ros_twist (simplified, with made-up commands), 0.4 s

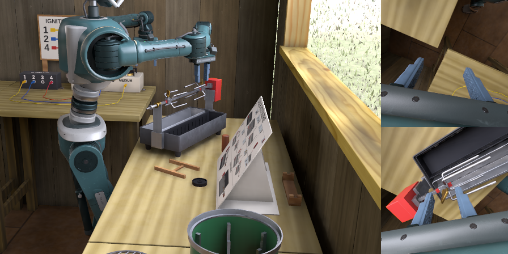R 484 82 247, 0 1 -100, -90 -44 0, 41. L 303 370 264, 0 0 -100, -99 17 0, 76. Base. Camera -183 -1883 705, 29 91 -31, 96 -29 2

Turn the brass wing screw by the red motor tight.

right_twist: {linear: {x: 0.000, y: 0.000, z: 0.000}, angular: {x: 0.00, y: -0.01, z: 2.10}}
right_gripper: {position: 0.041}
left_twist: {linear: {x: 0.000, y: 0.000, z: 0.000}, angular: {x: 0.00, y: 0.00, z: 0.00}}
left_gripper: {position: 0.076}
cmd_vel: {linear: {x: 0.000, y: 0.000}, angular: {z: 0.000}}
